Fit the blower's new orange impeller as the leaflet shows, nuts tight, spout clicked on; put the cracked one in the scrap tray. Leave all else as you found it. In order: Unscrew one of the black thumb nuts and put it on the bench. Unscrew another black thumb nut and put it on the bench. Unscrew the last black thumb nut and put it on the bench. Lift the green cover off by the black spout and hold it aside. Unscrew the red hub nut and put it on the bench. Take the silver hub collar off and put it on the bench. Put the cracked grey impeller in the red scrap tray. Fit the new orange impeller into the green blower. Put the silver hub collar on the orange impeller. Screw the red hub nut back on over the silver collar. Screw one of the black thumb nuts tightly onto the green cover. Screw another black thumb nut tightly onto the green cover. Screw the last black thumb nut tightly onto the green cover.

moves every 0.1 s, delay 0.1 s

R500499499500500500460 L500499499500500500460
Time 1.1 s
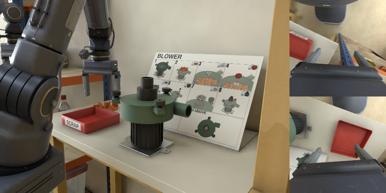C514 R462549456500600500406500535110e467450389 L383535471500600500406500535110e324447430

R500495500500509500460 L497499495500500500460
R502488502500523500460 L492500489500500500460
R503482503500536500460 L485500479
R503480503501545500460 L479499470501500500460
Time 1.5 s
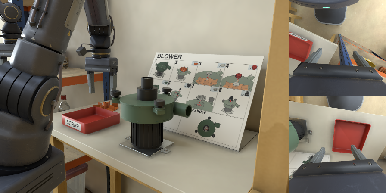C514 R463545457500600500422500562072e466449388 L380535466500600500406500535088e320447425

R503479503500548500471 L476499467501500500460
R503479503500550500500 L476500467500500500468
R504480504500550500500 L480500472
R504480504500549500500 L486500481
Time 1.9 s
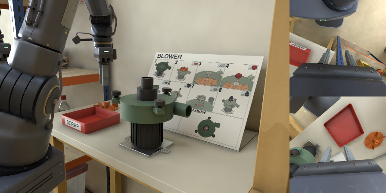C514 R465536458500600500485500599043e464448386 L370535453500600501406500535042e309449411

R503480504500549500500 L493500489
R503480504500550500500
R504480503500550500500
R504480503500550500500 L500499500
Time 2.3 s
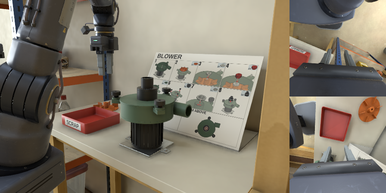C514 R466527460500600500556500583043e462447385 L368536450500600500406500535042e307449409

R503480503500545500500
R502483503500535500500
R502488502500523500500
R501495500500510500500
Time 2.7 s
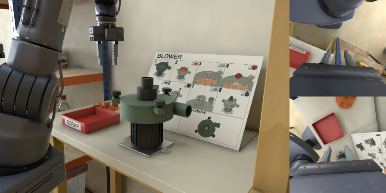C514 R468520462500600500591500541043e461447385 L368535451500600500406500535042e308449409

R500499499
hold
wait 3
R499499498 L499499498
hold
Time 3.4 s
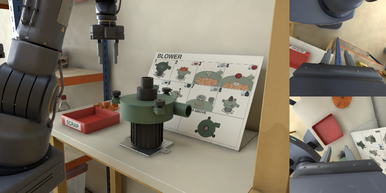C514 R468520462500600500592500540043e461447385 L368535450500600500406500535042e307449409

hold
hold
B500499499
B498496490
B495490476
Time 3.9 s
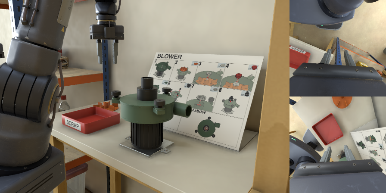C514 R468520461500600500592500540043e461447384 L368535450500600500406500535042e308449409

B491484461
B488478447
B486474438
B485472432
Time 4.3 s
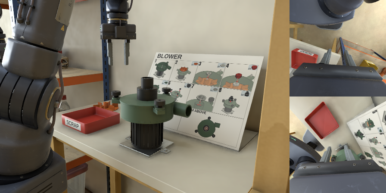C514 R484520443500600500596500527043e468446364 L384535445500600500412500547042e320449412

B484471430
B485473436
B487476442
B489480450
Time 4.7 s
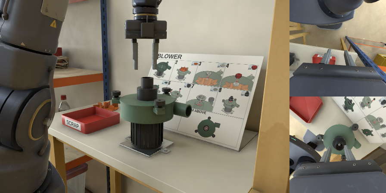C514 R504520410500600500600500507043e472447337 L406535432500600500423500564042e337449413

B492485464
B496492482
hold
hold
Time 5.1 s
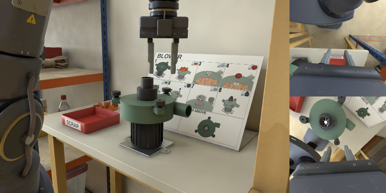C514 R511520394500600501600500498043e472447328 L415535425500600500429500571042e343449413

hold
hold
hold
R499507498
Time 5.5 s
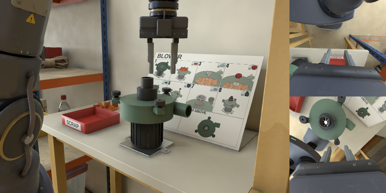C514 R510520395500600500600500498043e472447328 L415535426500600500429500571042e343449413

R498515498
R498522497
R497526496
R497522496500501500500
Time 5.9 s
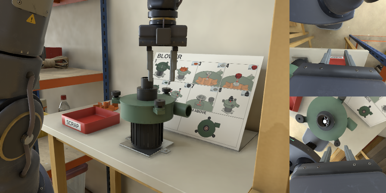C514 R510527394500600500600500498043e473447329 L415535426500600500429500571042e343449413

R498515497
R499507498
R499501499
hold
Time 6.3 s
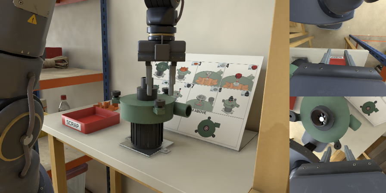C514 R509533394500600500600500498043e474447330 L415535426500600500429500571042e343449413

hold
hold
R499508500500499499500
R499516500
R499517499500499500500
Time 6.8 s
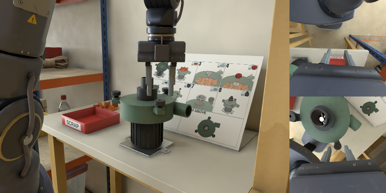C514 R509536394500600500600500499043e474447331 L415535426500600500429500571042e343449413

R500512499500500500460
R500506499500500500460
R500501499500500500460
hold
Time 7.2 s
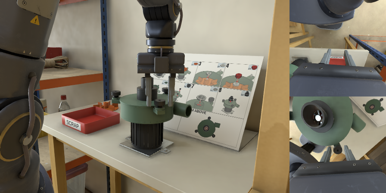C514 R509540394500600500600500499043e475447332 L415535426500600500429500571042e343449413

hold
hold
hold
hold
R499499500501500500470
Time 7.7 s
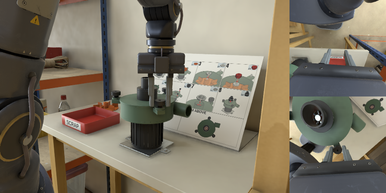C514 R509540394500600500600500499027e475447332 L415535426500600500429500571042e343449413

hold
hold
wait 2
R499499500500476500500
R499499500500453500500
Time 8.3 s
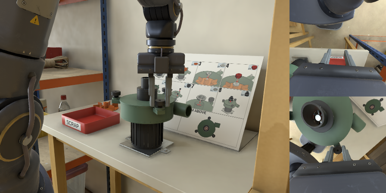C514 R509540394500600500599500513027e475448332 L415535426500600500429500571042e343449413

R499499500500445500500
R499499500500445500500
R499499499500444500500
R499499499500445500500
